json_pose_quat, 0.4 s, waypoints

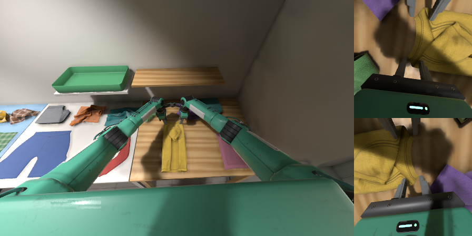R 702 -62 29, -5 20 -98, 100 1 -5, 35. L 704 58 28, -4 -20 -98, -100 1 4, 35. Base. Head -3 52. Camera 133 -4 791, 62 -3 -79, -5 -100 0
{"right": {"position": [0.702, -0.062, 0.029], "rotation": [0.089, -0.702, -0.704, -0.055], "gripper": 0.035}, "left": {"position": [0.704, 0.058, 0.028], "rotation": [0.086, 0.703, -0.704, 0.055], "gripper": 0.035}, "base": [0.000, 0.000, 0.000], "head": [-0.051, 0.900]}

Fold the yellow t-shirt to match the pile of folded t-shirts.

{"right": {"position": [0.702, -0.061, 0.018], "rotation": [0.092, -0.703, -0.704, -0.047]}, "left": {"position": [0.702, 0.058, 0.018], "rotation": [0.090, 0.705, -0.702, 0.044]}}
